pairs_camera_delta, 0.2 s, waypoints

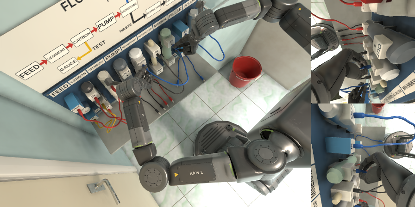R 102 -275 817, -77 13 62, 64 8 77, 6, tips 14 36 124, 23 56 125, 5 58 125, -11 43 56, -22 42 51. L -48 -162 793, 30 -83 47, -5 -50 -86, 6, tips 15 -37 124, 24 -58 126, 7 -58 126, -10 -43 56, -22 -41 51. Base. Camera 972, -11 -36 -92

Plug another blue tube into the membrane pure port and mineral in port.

R: position x=-6 y=-8 z=+3 rotation rx=+0.2 ry=-0.1 rz=+0.3 grip=-6 thumb thumb_x=+4 thumb_y=+22 thumb_z=-9 index index_x=-3 index_y=-13 index_z=-5 middle middle_x=+1 middle_y=-11 middle_z=-5 ring ring_x=+0 ring_y=+0 ring_z=+0 little little_x=+0 little_y=+0 little_z=+0 | L: position x=-4 y=-7 z=+2 rotation rx=+0.1 ry=+0.0 rz=-0.1 grip=-6 thumb thumb_x=+3 thumb_y=-24 thumb_z=-10 index index_x=-2 index_y=+14 index_z=-5 middle middle_x=-1 middle_y=+13 middle_z=-7 ring ring_x=+0 ring_y=+1 ring_z=+0 little little_x=+0 little_y=+0 little_z=+0 | base forward=+0 left=+0 turn_left=+0.0
